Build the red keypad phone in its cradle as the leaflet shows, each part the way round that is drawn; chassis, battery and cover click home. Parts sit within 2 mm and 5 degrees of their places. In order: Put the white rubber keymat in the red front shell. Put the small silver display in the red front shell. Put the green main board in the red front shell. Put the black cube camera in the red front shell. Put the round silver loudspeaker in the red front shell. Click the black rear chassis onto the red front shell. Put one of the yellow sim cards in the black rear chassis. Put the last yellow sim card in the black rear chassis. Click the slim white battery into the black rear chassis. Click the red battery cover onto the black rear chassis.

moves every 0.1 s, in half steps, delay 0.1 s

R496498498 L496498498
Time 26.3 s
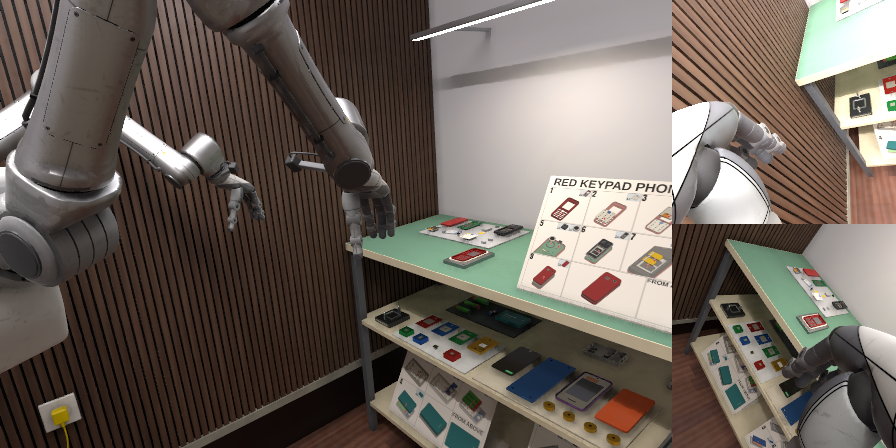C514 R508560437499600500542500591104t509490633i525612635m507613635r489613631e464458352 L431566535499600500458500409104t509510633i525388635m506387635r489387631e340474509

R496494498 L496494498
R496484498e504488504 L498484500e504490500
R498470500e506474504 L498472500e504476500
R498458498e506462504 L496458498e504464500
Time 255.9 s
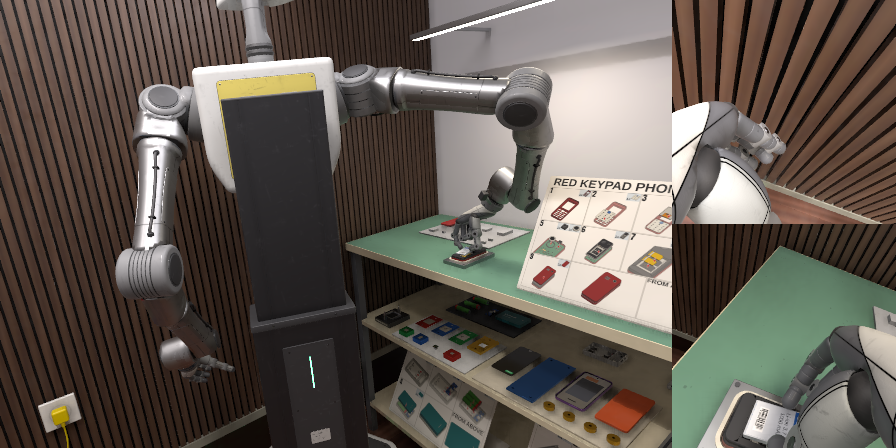C514 R588611558479596479449508586015t516530623i518572624m507549567r489546560e601505487 L392678533557566549581464454104t509510633i525388635m506387635r489387631e401567448

Rt500509498
R500500502498500502500t500509497
R502500502495500508500t500509497
R504500502495502512500t500509497
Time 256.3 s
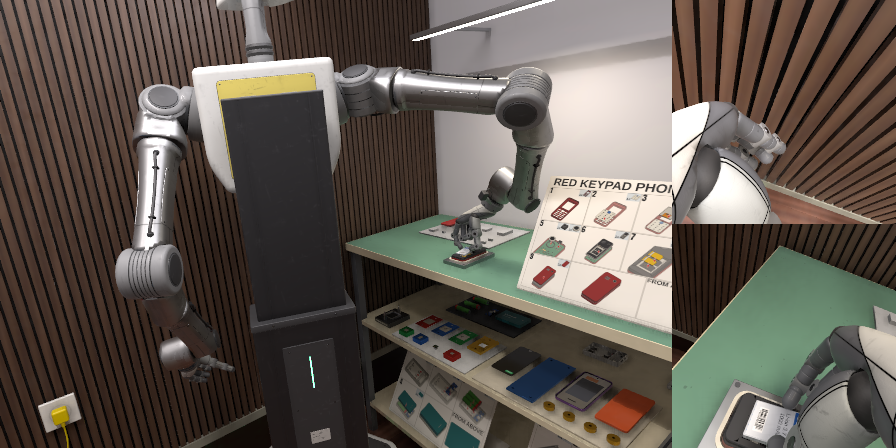C514 R588611558479595479449508586015t516529623i518572624m507549567r489546560e601505487 L392678533557566549581464454104t509510633i525388635m506387635r489387631e401567448

R504500502495502512500t500509497
R502500502495500510500t500509497
R500502502t500509497i502491497
R498504500t500509497
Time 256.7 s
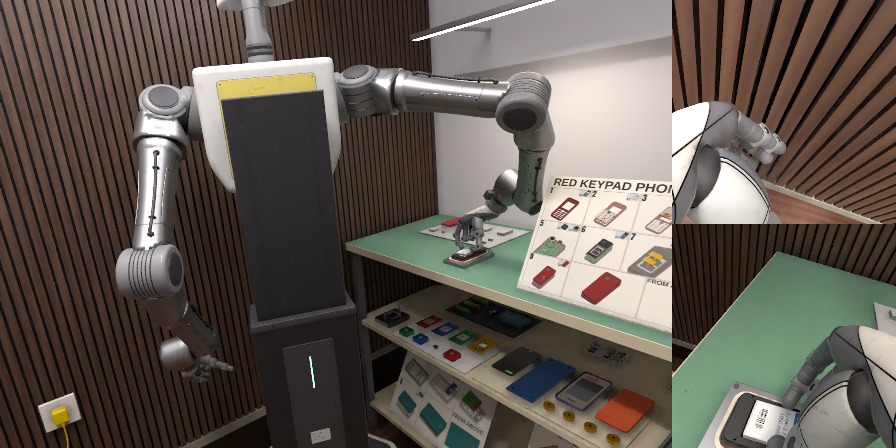C514 R589612558471593476449507586015t516530623i517572624m507549567r489546560e602508490 L392678533557566549581464454104t509510633i525388635m506387635r489387631e401567448

R494502502t500509497
R494498502t500509497
R494496504t500509497
R496498504502500502500t500509497
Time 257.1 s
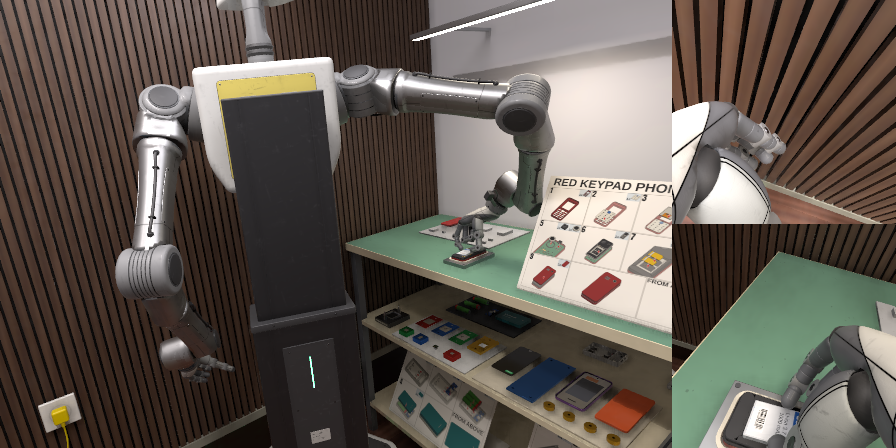C514 R588612558471592475449507586015t516530622i518572624m507549567r489546560e602508490 L392678533557566549581464454104t509510633i525388635m506387635r489387631e401567448

R496502502504500506500t500509497
R498504500503502508500t500509498
R498504500503500508500t500509498
R498502500503500508500t500509498
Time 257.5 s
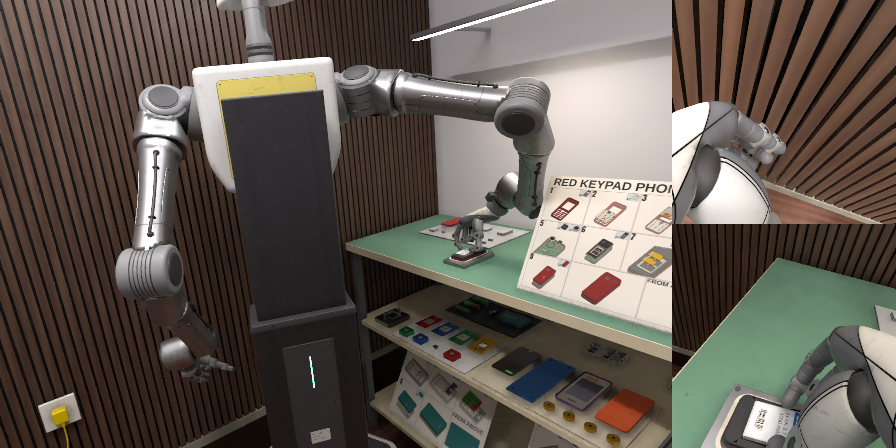C514 R588613558467592477449503586015t516529622i518572624m507549567r489546560e601510489 L392678533557566549581464454104t509510633i525388635m506387635r489387631e401567448

Rt500510497
Rt501510497
Rt501510497
Rt501510497
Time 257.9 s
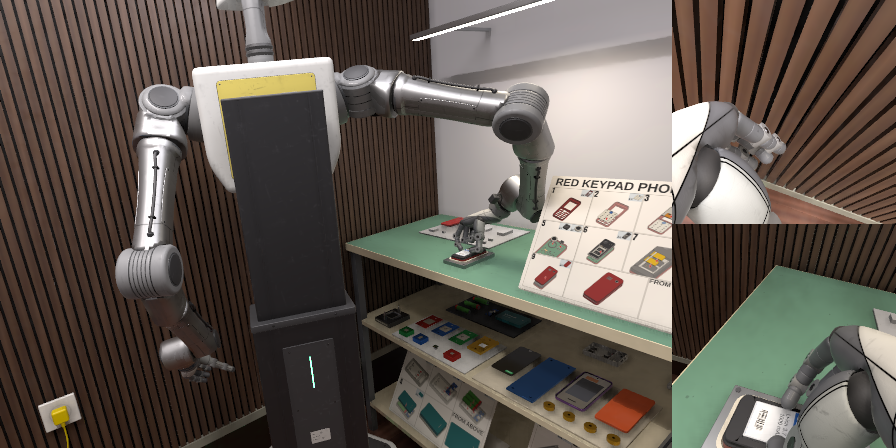C514 R588613558464591479449500586015t516529623i518572624m507549567r489546560e600513489 L392678533557566549581464454104t509510633i525388635m506387635r489387631e401567448

Rt500505498i500495498
R498500502t500501500i500499500
Rt500499500i500501500
hold
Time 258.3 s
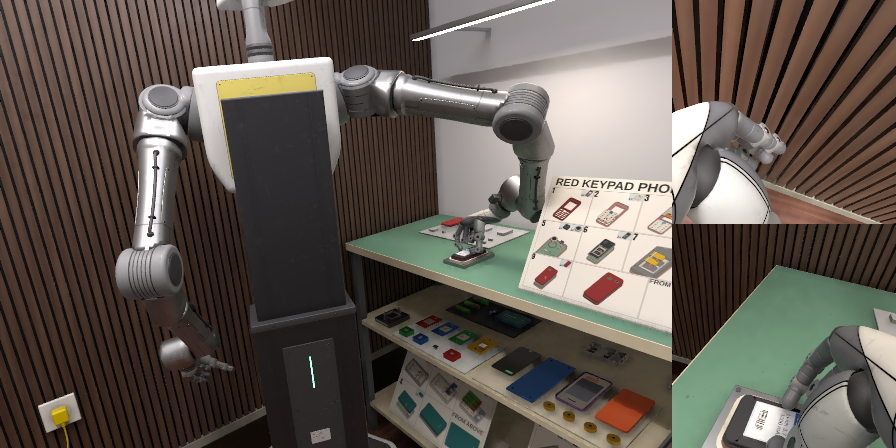C514 R588613558464591479449500586015t516529623i518572624m507549567r489546560e600513489 L392678533557566549581464454104t509510633i525388635m506387635r489387631e401567448

Rt500498500i500502500
Rt500497500i500503500m500499504r500499503
Rt499497500i499504500m500498507r500498506
Rm500499509r500498508
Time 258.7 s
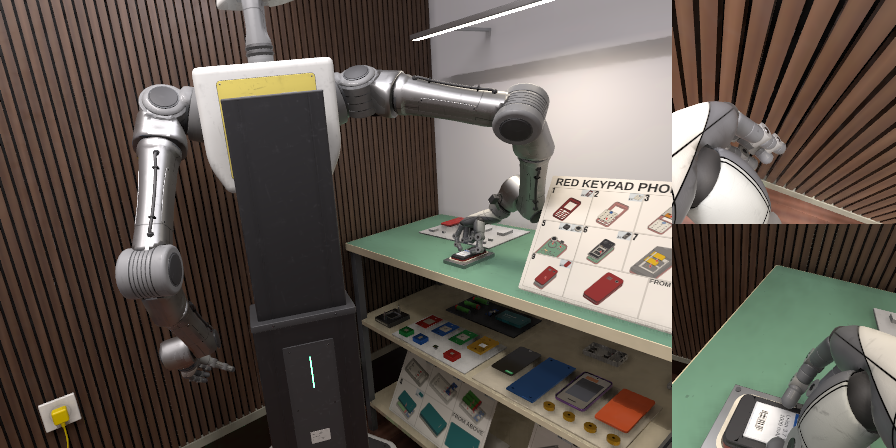C514 R588613558464591479449500586018t516527623i518574624m507548568r489546560e600513489 L392678533557566549581464454104t509510633i525388635m506387635r489387631e401567448

hold
hold
hold
hold
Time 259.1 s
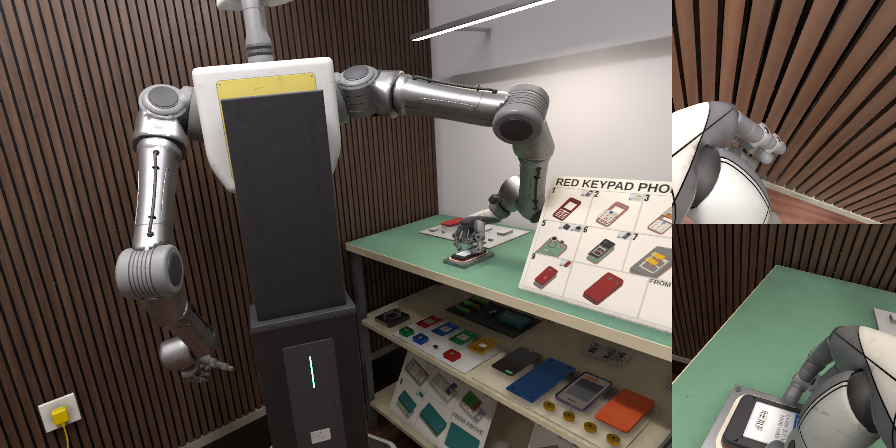C514 R588613558464591479449500586020t515525623i517577624m507547577r489544568e600513489 L392678533557566549581464454104t509510633i525388635m506387635r489387631e401567448

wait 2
R498494502
R498488502
R498484502i500500499m500500501r500500501
Rm500500502r500499502
Rm500500503
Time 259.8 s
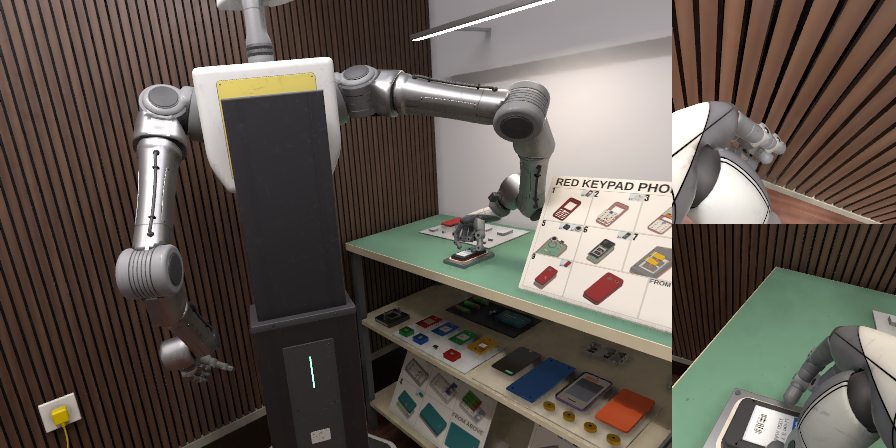C514 R588611558464591479449500586021t515525623i517577624m507547577r489544569e600511489 L392678533557566549581464454104t509510633i525388635m506387635r489387631e401567448

Rt500500499r500500502
hold
hold
R498498500503500492500t500501500i500499500
R496500498509500485500t501504500i501496500
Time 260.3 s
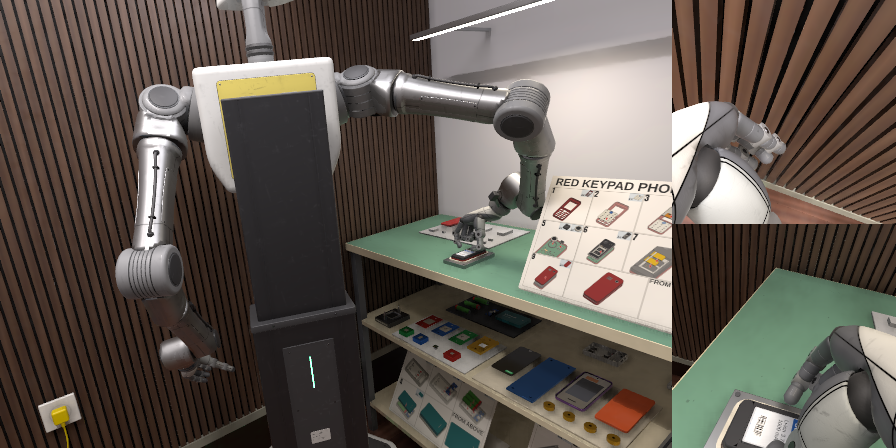C514 R588611558464591479449500586021t516525622i517577623m507547580r489544571e600511489 L392678533557566549581464454104t509510633i525388635m506387635r489387631e401567448

R494502496514500477500
R494504496516500473500t501505500i501496500
R494502498516500475500t501504500i500496500
R496502498511500481500t501504500i500496500
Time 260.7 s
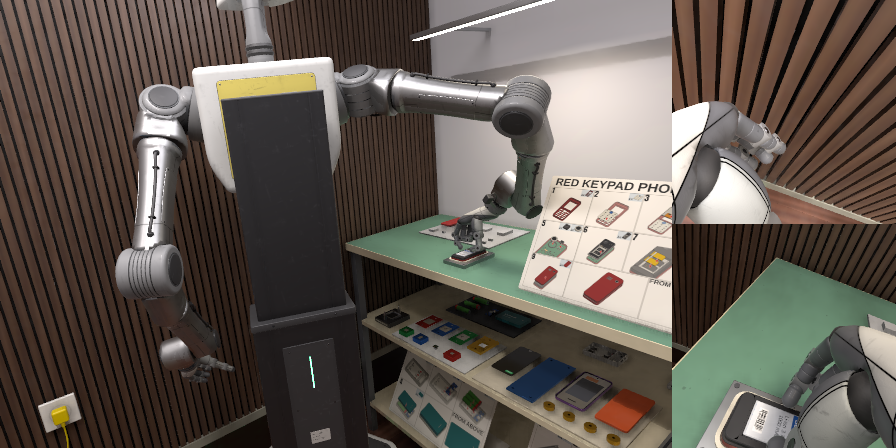C514 R588612557478596486449500586015t516529622i518573623m507547580r489544571e598509483 L392678533557566549581464454104t509510633i525388635m506387635r489387631e401567448

R496504500507500488500t501504500i500496500
R498508502t500504500i500496500
R498508504t500504500i500496500
R498506502t501504500i501496500
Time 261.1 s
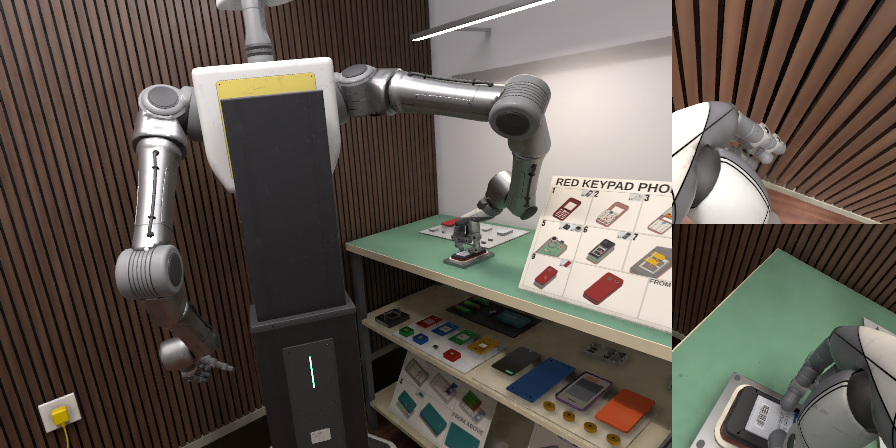C514 R588613557487599492449500586007t517534622i518568623m507547580r489544571e595509479 L392678533557566549581464454104t509510633i525388635m506387635r489387631e401567448

R498504500t501504500i501496500
R498506500t500504501i500496501
Rt501504501i500496501
R498504498t501504501i500496501
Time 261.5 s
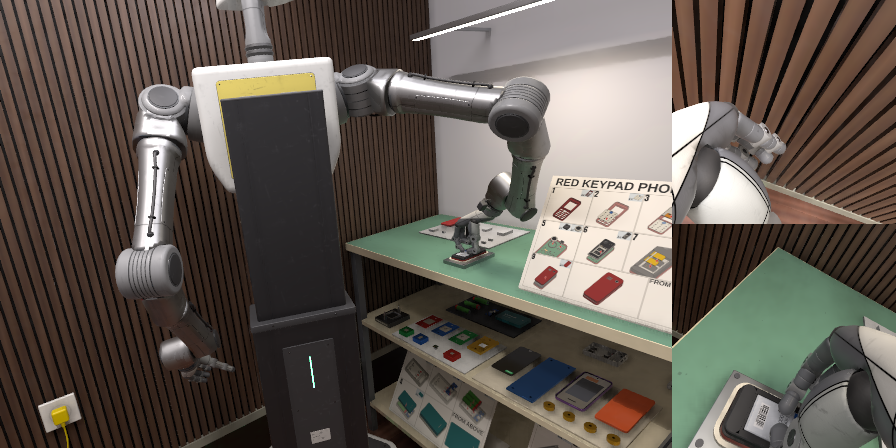C514 R588614558486599492449500586001t518539622i519564623m507547580r489544571e595510479 L392678533557566549581464454104t509510633i525388635m506387635r489387631e401567448

R498498498t501505500i501496500
R498490498t501505500i500495500e496496494
R498480500i500495500e491500487
R498478500t500501500i500499500e487504483
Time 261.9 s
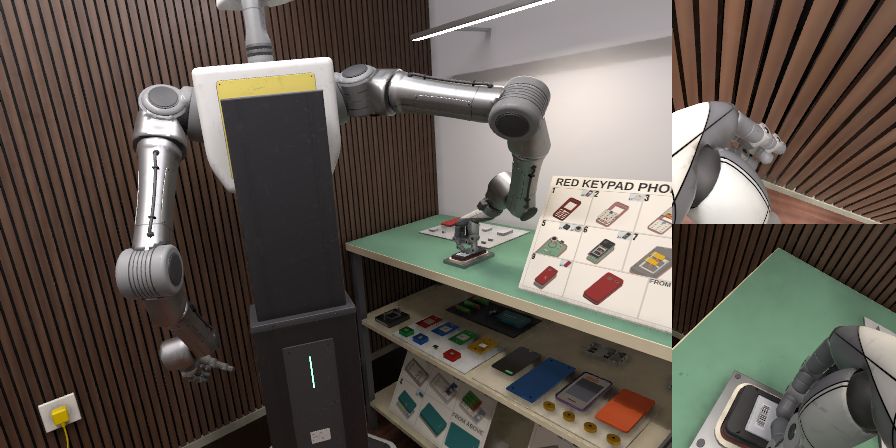C514 R588613557487599492449500586000t519544623i520559624m507547580r489544571e595510478 L392678533557566549581464454104t509510633i525388635m506387635r489387631e401567448

R496484500t501511495i502490494m500500499r500500498e491506489
Rt502521490i504481488m500500496r500500497
Rt503527485i505476483r500500497
Rt503525486i505477484m500500497r500500497
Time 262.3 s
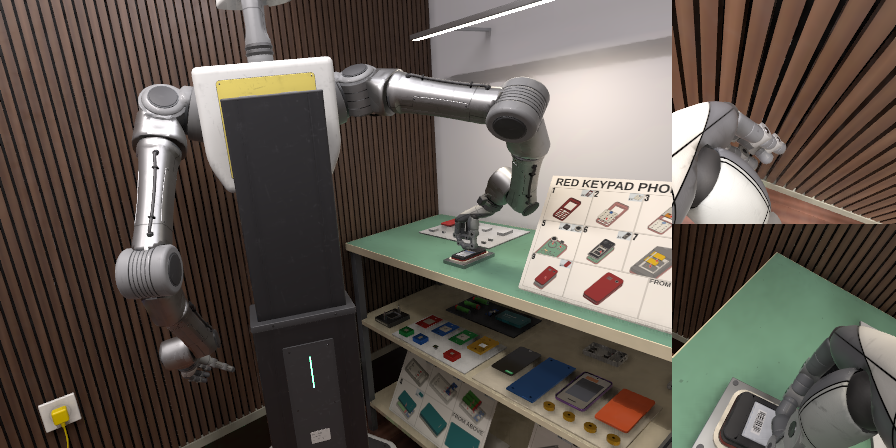C514 R588610557487599492449500586000t519546622i520557623m507547578r489544570e593510476 L392678533557566549581464454104t509510633i525388635m506387635r489387631e401567448

Rt503524486m500500497r500500497
Rt503524487m500500497r500500497
Rt503524487m500500497r500500497
R496498502t503524487m500500497r500501497
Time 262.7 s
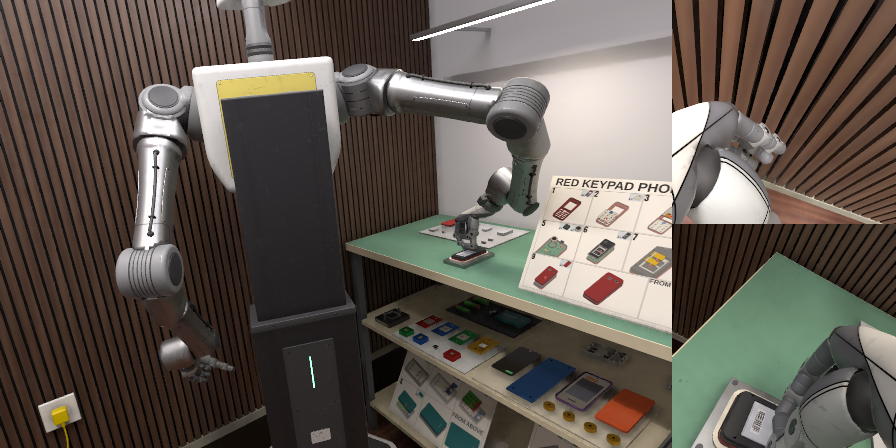C514 R588610557486599492449500586000t519548621i520557623m507547574r489544566e593510476 L392678533557566549581464454104t509510633i525388635m506387635r489387631e401567448

Rt503524487m500500497r500501497
Rt503524487m500500497r500501497
Rt503524487m500500497r500501498
Rt503524487m500501498r500501498
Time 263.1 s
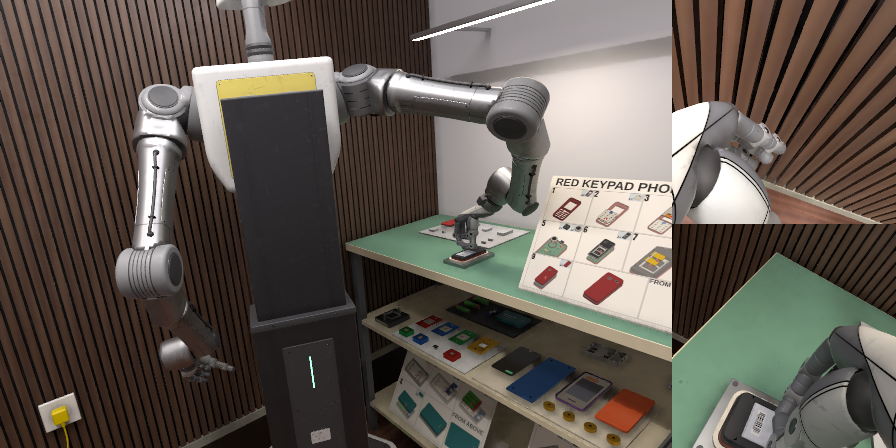C514 R588610557487599492449500586000t519548621i520557623m507548570r489545562e593510476 L392678533557566549581464454104t509510633i525388635m506387635r489387631e401567448

R501492516t502519490i504481488r500501500
R505480540t498500498i500498497m500499505r500499504
R509476571t495478503i497520503m500499505r500498509
R513480597t495471503i497528503m499499507r500498509
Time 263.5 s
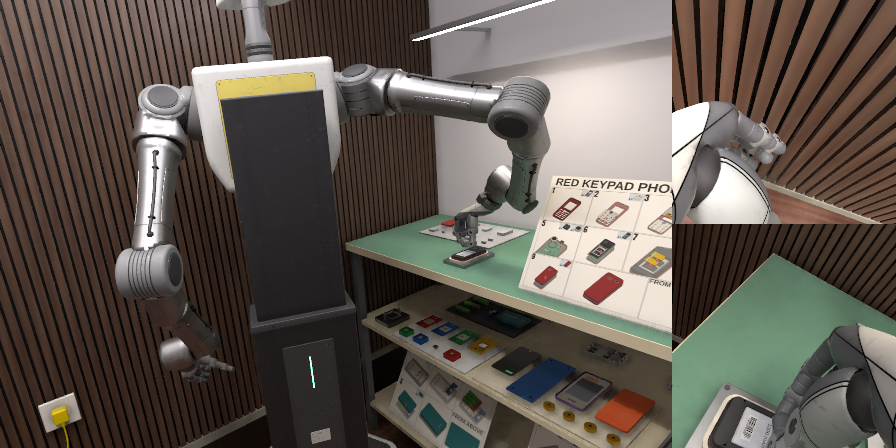C514 R589609561486599492449500586000t519547621i520557623m507548569r489546562e595509479 L392678533557566549581464454104t509510633i525388635m506387635r489387631e401567448

R516484611t495473503
R516486613m500500506r500500503
R516490609m500500505e530520586
R518492610502500498500
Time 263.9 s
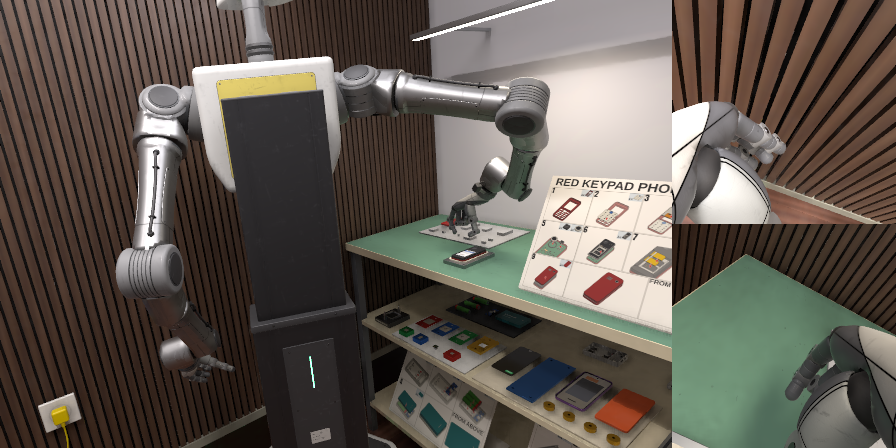C514 R592605582486599491449500586031t514518625i517584626m507547577r489544571e604510496 L392678533557566549581464454104t509510633i525388635m506387635r489387631e401567448

R520496610
R520498612
R520498614
R520498612
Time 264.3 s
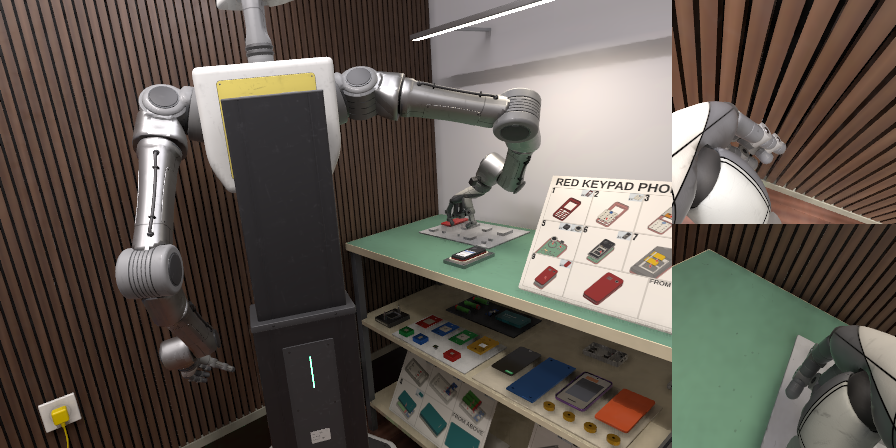C514 R597605605486599492449500586033t514516625i517585626m507547580r489544571e608515515 L392678533557566549581464454104t509510633i525388635m506387635r489387631e401567448

R518500610
R516502609
R518502610
R520504612e474544606
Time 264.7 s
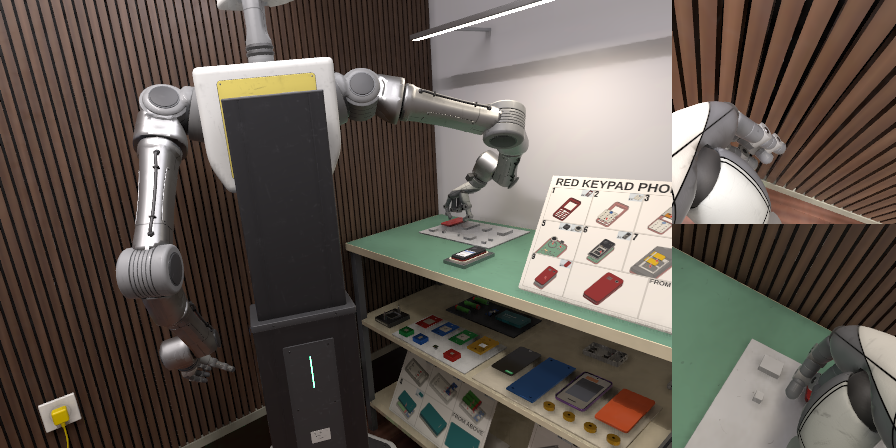C514 R601606628486599492448500586033t514516625i517585626m507547580r489544571e608521536 L392678533557566549581464454104t509510633i525388635m506387635r489387631e401567448

R518510610
R515518603
R510522581
R505528546
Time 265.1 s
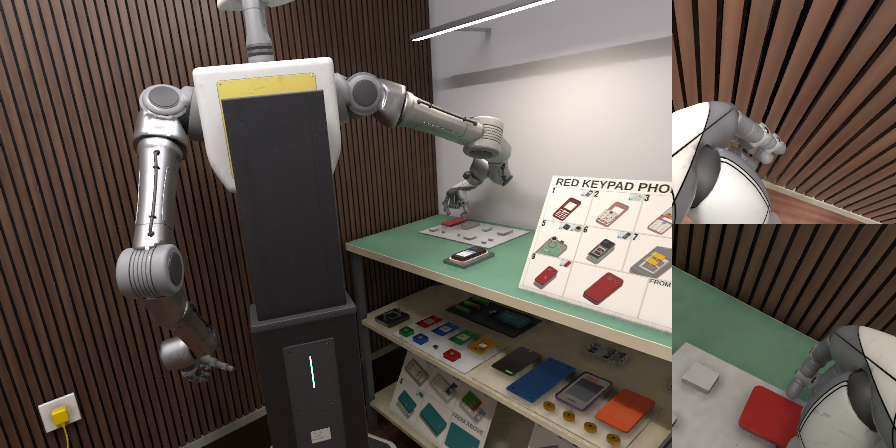C514 R606608650486599492449500586033t514516625i517585626m507547580r489544571e601530560 L392678533557566549581464454104t509510633i525388635m506387635r489387631e401567448

R501524516502500496500
R498514500
hold
hold
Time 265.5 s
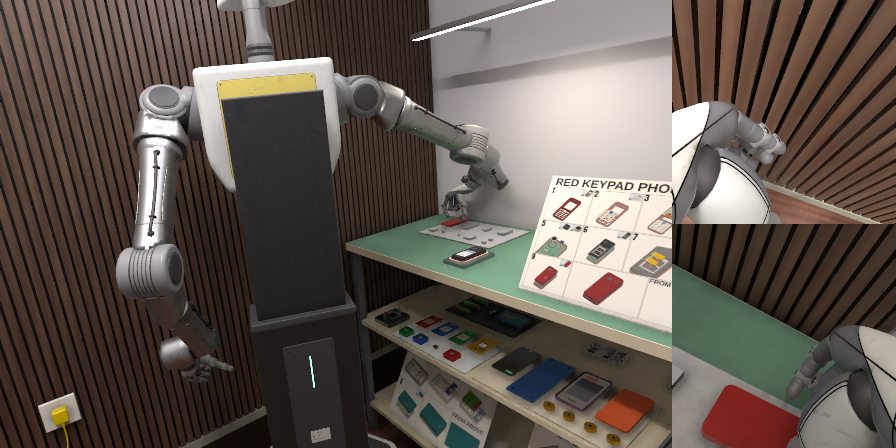C514 R606613657487599493449500586033t514516625i517585626m507547580r489544571e596534568 L392678533557566549581464454104t509510633i525388635m506387635r489387631e401567448

hold
hold
hold
R500498496
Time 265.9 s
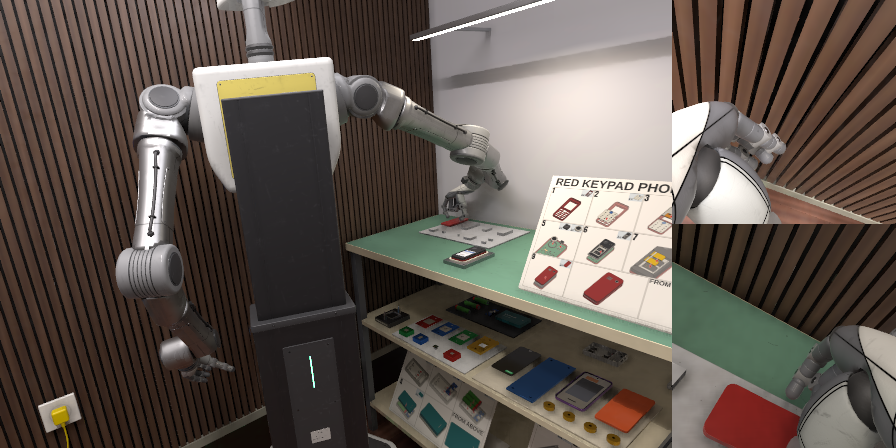C514 R606613657487599493448500586033t514516625i517585626m507547580r489544571e596534568 L392678533557566549581464454104t509510633i525388635m506387635r489387631e401567448

hold
hold
hold
R500502494
R503508492500498500500
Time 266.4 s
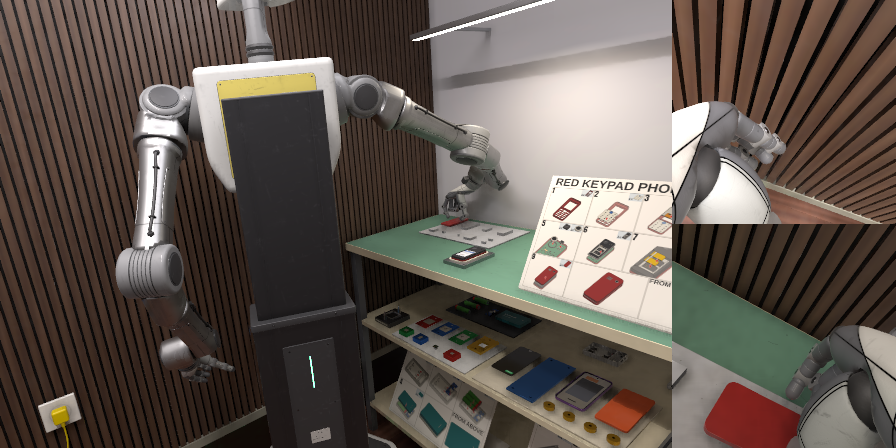C514 R607613657487599493449500586033t514516625i517585626m507547580r489544571e597534568 L392678533557566549581464454104t509510633i525388635m506387635r489387631e401567448

R500510494
R498508498
R498504498
hold
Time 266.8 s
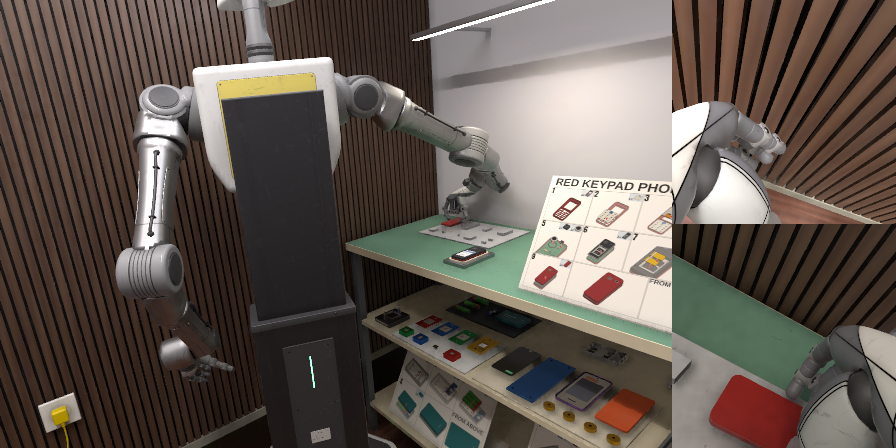C514 R607615656487599493448500585033t514516625i517585626m507547580r489544571e596536568 L392678533557566549581464454104t509510633i525388635m506387635r489387631e401567448

hold
Rt501502498i500498498
Rt501505498i500495498
Rt502508498i501492498
Rt501506500i500497500
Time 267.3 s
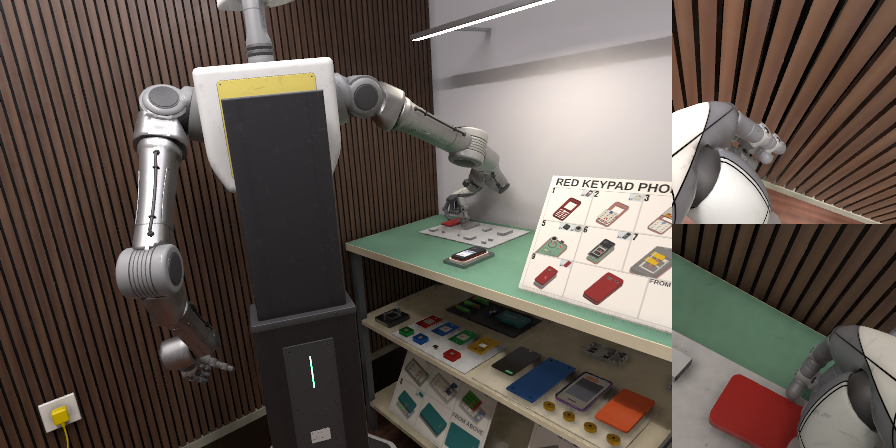C514 R607615656487599493448500585028t515520623i517582624m507547580r489544571e595536568 L392678533557566549581464454104t509510633i525388635m506387635r489387631e401567448

Rt500501500i500498499m500500499r500500499
Rt500502499i500497498m500500497r500500497
Rt500501499m500500496
R498492500t500504499i501496499r500500497
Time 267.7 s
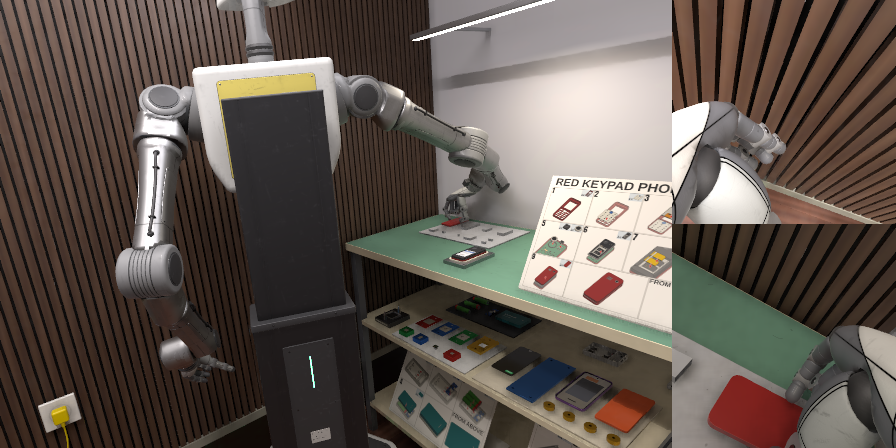C514 R607615656487599493448500585026t515521622i517579623m507547579r489544569e596536568 L392678533557566549581464454104t509510633i525388635m506387635r489387631e401567448

R498486500t501506499i501494499m500500497r500500497
R500482500t501507499i501493499m500500497r500500497
R500484500t501508498i501492498m500500497r500500497
Rt501508498m500500497r500501497
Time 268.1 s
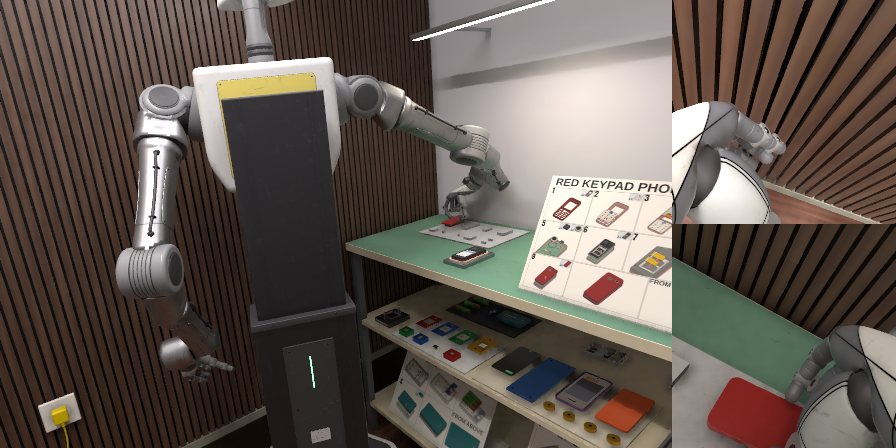C514 R607613656487599493448500585026t515521622i517579623m507547574r489544566e596535568 L392678533557566549581464454104t509510633i525388635m506387635r489387631e401567448

Rt501509498m500500497r500501497
Rt501509499i501491498m500500497r500501497
R496496498
Rt501508499m500501497r500501498
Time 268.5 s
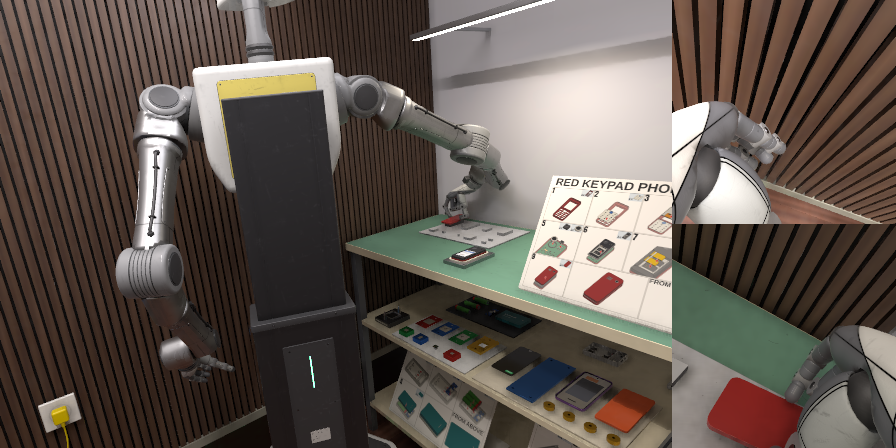C514 R607613656487599493448500585025t515522622i517579624m507547571r489545562e597534568 L392678533557566549581464454104t509510633i525388635m506387635r489387631e401567448

hold
R498496496
R497486484
R494476466
